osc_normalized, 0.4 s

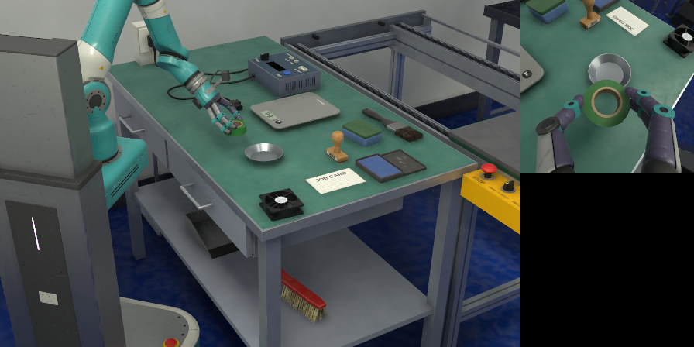R 274 -300 85, -7 -73 -68, -100 0 10, 54, tips 0 -37 122, 10 29 123, -10 34 124. Camera -1350 -864 918, 83 25 -50, 28 -96 -1

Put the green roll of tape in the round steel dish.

[-0.053, -0.339, -0.070, -0.004, -0.003, -0.154, 0.27, 0.000, 0.000, 0.000, 0.000, 0.000, 0.000, 0.000, 0.000, 0.000]
